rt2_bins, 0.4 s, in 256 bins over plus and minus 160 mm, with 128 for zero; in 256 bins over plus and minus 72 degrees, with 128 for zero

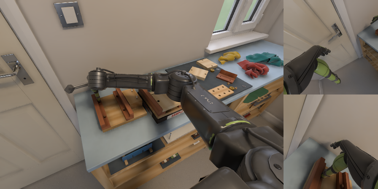R 648 -48 73, 26 0 -97, 97 1 26, 96, tips 16 -12 123, 24 106 124, 6 106 125, -10 40 66, -21 39 59. L 477 331 318, 0 -1 -100, -100 0 0, 96, tips 15 12 123, 21 -106 124, 4 -106 125, -13 -107 122, -28 -104 102. Base. Camera 93 -36 515, 65 -33 -68, -45 -89 0

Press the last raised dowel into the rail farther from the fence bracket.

0 129 128 149 128 128 128 0 129 127 128 128 128 128 128 128 128 128 128 128 128 128 128 130 128 127 128 128 128 0 128 128 128 128 128 128 128 128 128 128 128 128 128 128 128 128 128 128
